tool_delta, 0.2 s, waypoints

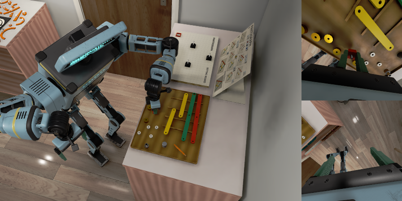R -374 1004 493, 0 100 0, -62 0 -78, 110. L -24 1177 803, 0 100 0, 16 0 -99, 24. Base. Camera 1239, -3 80 59, 100 4 0

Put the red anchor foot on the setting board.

R500499500500500500500 L510450487501500504494 B500500500
